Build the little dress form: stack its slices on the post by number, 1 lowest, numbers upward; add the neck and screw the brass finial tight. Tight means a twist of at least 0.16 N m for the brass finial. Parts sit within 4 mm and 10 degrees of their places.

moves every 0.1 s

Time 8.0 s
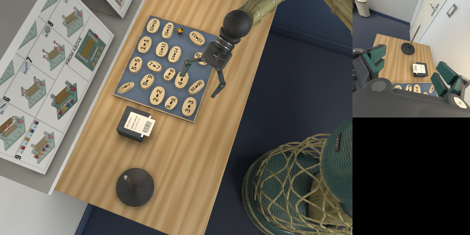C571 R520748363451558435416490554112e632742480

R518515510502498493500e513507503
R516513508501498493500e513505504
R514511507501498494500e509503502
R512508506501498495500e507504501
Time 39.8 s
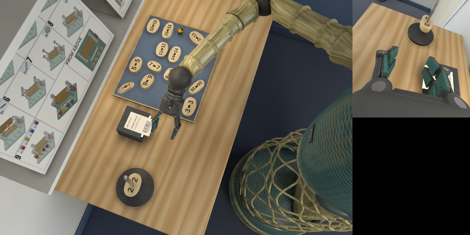C571 R491810344474571434407499536071e592767467

R532509542e545494528
R530513540500500499500e544497524
R529517540
R528520538
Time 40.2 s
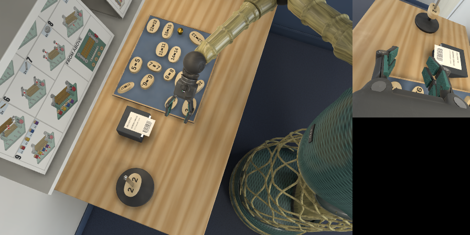C571 R505815362474571434407499536071e611765478

R526520534
R521519527500501500500
R515514520
R510509513e515501504
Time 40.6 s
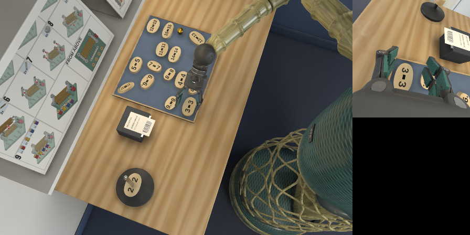C571 R514823375473570434407499537071e625763483

R506506508
R504504505
R503503504
hold
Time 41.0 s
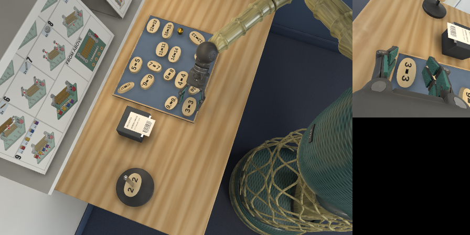C571 R516825378473571434407499537071e628763484

R501501501
hold
hold
hold
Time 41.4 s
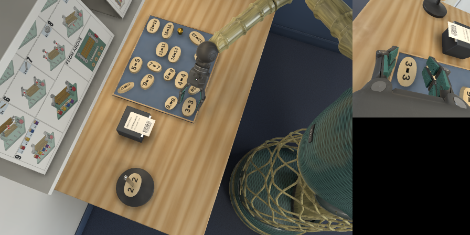C571 R516825378473571434407499537071e628763484

R499508500500498500500
R499516500500497500500
R499519500500498499500
R500516500
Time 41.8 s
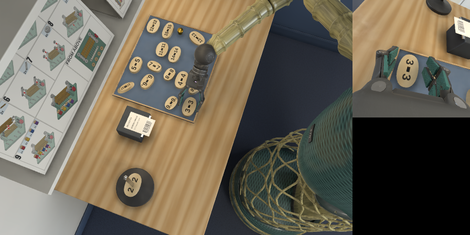C571 R516831378476571433406500534071e627765483

R500513501
R500509500
R500505499
R500502499
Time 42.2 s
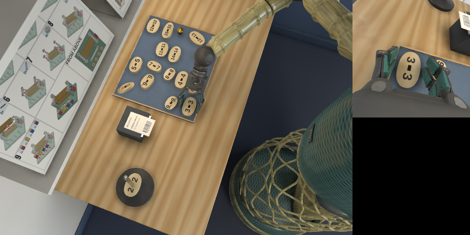C571 R516835378476571434406500534071e627767483

R500501500
hold
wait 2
R500499499500499500478
hold
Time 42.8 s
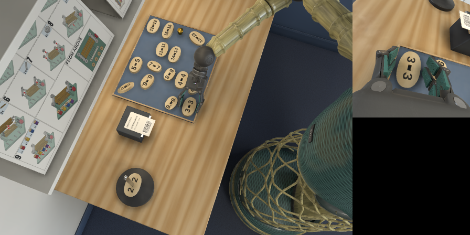C571 R516835378476571433406500534070e627767483

R500500500
hold
hold
hold
R500494499e502500500
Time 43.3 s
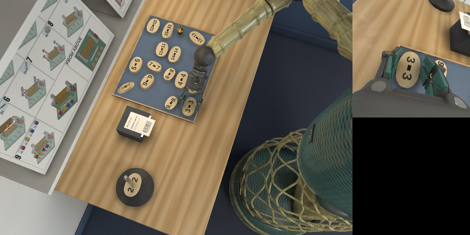C571 R516835378476571433406500533057e627767483

R500483499e502496502
R497470495e497491503
R492460487e488489501
R486459478500500500500e479491497
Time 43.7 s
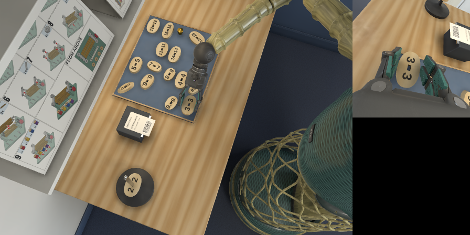C571 R515823376476571433406500534057e625764483

R481463469e470495493
R477466464e463498489
R476467463e461499486
R476467462
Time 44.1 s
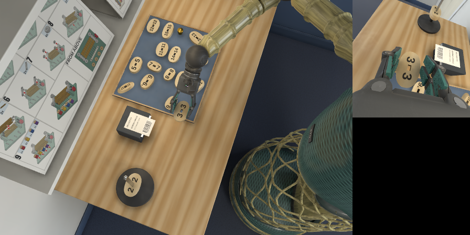C571 R505808362477571433406500534057e610762479

R476467462500501501500
R476468463
R476468462e459494479
R477468462e460495477
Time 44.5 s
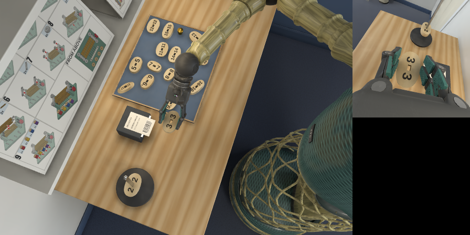C571 R495795346476571434406500534057e592759471

R477468462e460492476
R476467463e461487476
R477467463e462487474
R477468463e463487472
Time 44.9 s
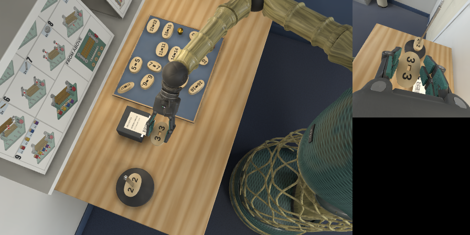C571 R485781330476571434406500534057e575755460

R477468463e464486471
R476467462e464484469
R476468462
R476472461
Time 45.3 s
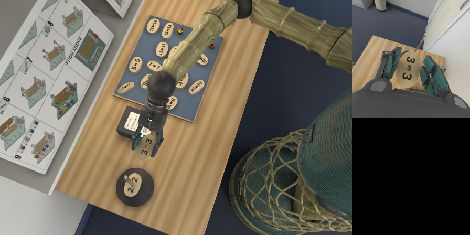C571 R474767314476571434406500534057e559748446

R474478459499501500500
R473486458e471491461
R474493458e473495459
R479499466e480499466
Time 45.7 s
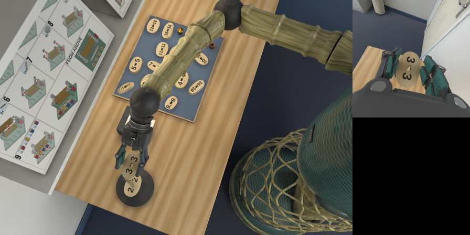C571 R463760296476571433406501534057e546743429

R486504478
R492505490
R497505497
R499503500
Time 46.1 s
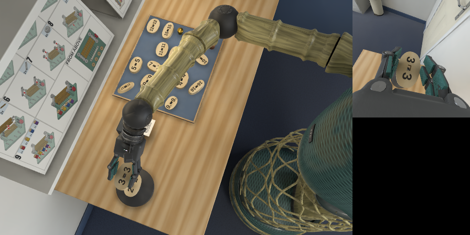C571 R459762290475570433406500535057e543744423

hold
hold
hold
R499504500
R499508499500499500500
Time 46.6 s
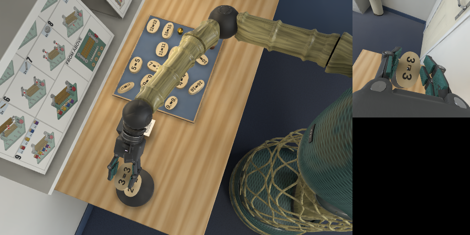C571 R459763290475570433406500535057e543744423

R499510498
R500510499
R500510500
R500510500
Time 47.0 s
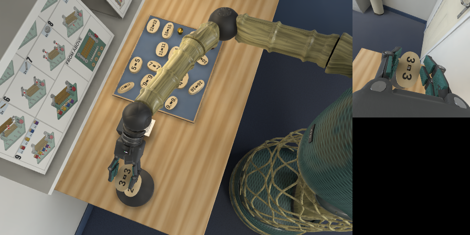C571 R458767289476570433406500534057e543746423

R500518500
R500527500
R500536500e505521499
R500542500e505524497
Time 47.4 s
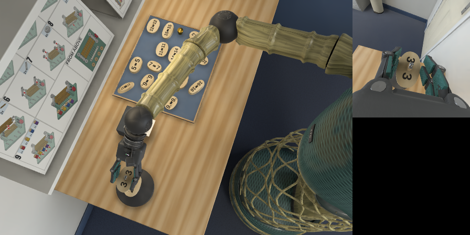C571 R458778289476570433406500534057e545752423

R500545500e506524497
R500544500e506523497
R500544500e506523496
R499544500e506522495
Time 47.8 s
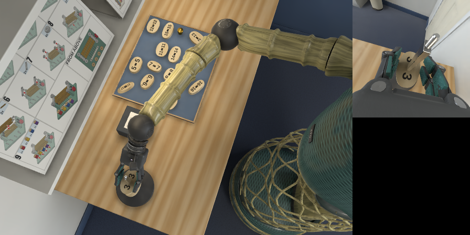C571 R458798289476570433406500534057e547762421

R499542500e506521495
R499538500e506519495
R499529500e504514496
R499518500e502508497
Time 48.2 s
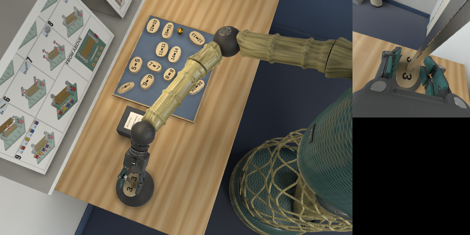C571 R458813289476570433406500534057e550770419

R499510500e501504498
R499504500e500502499
R499502500e500501499
R499502500501500500500e500501499
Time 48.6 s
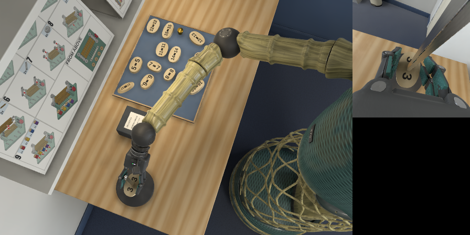C571 R458816289476570433406500534057e550772419

Re500500499
hold
R499502500500500500510
hold
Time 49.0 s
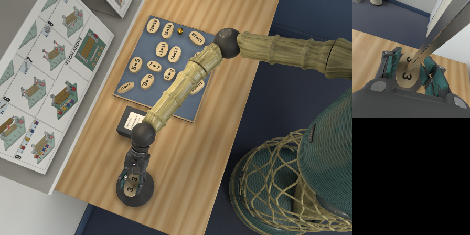C571 R458816289476571433406500534059e550772419

hold
hold
R502497501
R504494510
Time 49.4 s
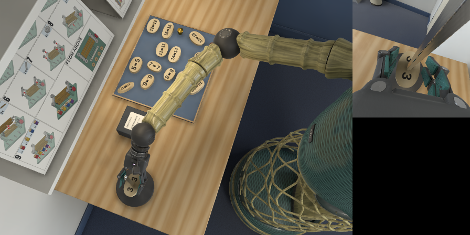C571 R458816290476571433406500534067e551772419

R507491521
R511486533
R515484538
R517486543e522494538
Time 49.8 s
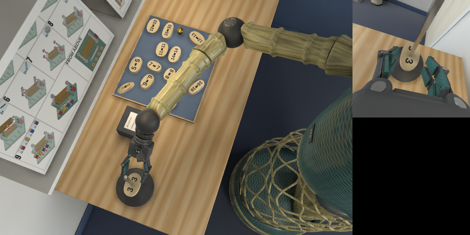C571 R463811302475570433406500534067e556768431

R518490546e525496538
R519494549e529497539
R520496550e532497539
R521499550500500500500e534498537
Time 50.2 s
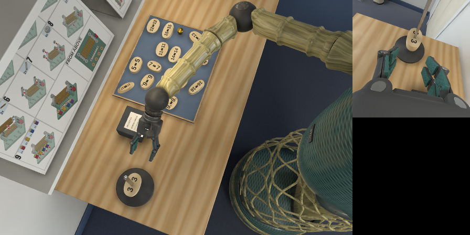C571 R471808322475570433406500534067e568767448

R521500551e536497536
R521501552500500499500e537496535
R521502552e538496533
R522502551500500499500e539495531
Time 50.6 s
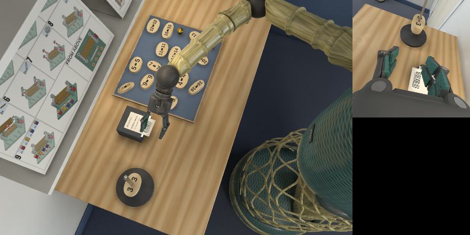C571 R480808345475570434406500535067e584765463

R522502551e540494529
R521504552500501500500e541495527
R520507551e540496524
R521511550e540497521
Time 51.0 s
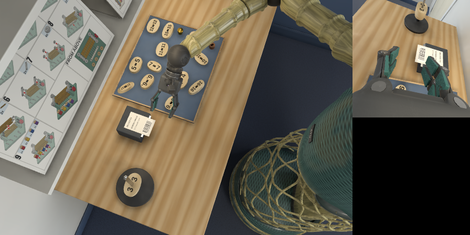C571 R489809367474570434407499536067e602763475

R520513550e539497518
R520517548e537497516
R519520547e535498514
R518522544e532499511
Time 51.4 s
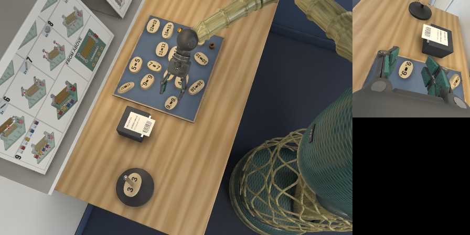C571 R498816388474570434407500536067e618762482

R517521541501501499500e529499509
R514517531
R509513523
R505508515500500500500
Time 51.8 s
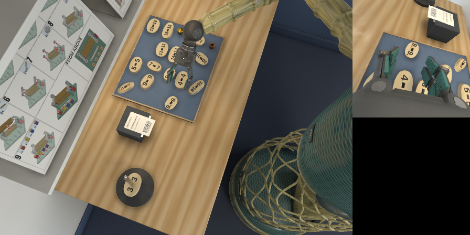C571 R504824402474571434407500537067e628761485

R504505509
R503503505
R502502503
R501501502
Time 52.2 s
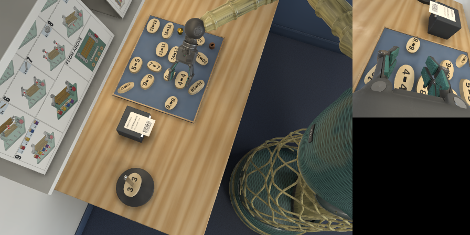C571 R505826406474571434407500537067e630761486

hold
R500500500
hold
hold
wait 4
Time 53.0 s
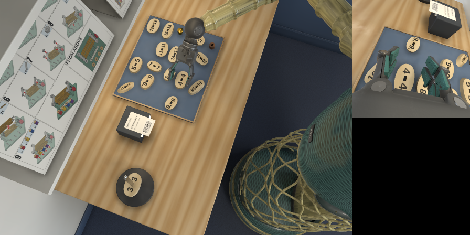C571 R505826406474571434407500537067e630761486

R501510499500498500496
R502521499500496500500
R501525500
R501520502
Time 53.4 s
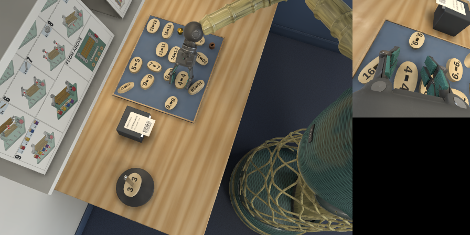C571 R505834406476570433406500533063e629764484

R502511505
R503503508
R504500510
R504500509
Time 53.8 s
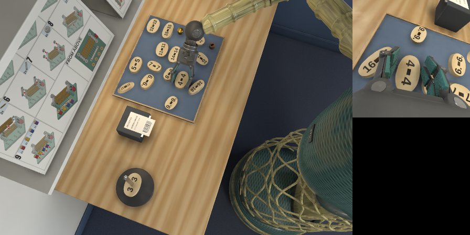C571 R507836410476571433406500534063e631764485

R503500507
R501499504
hold
R500500500
R500500500
hold
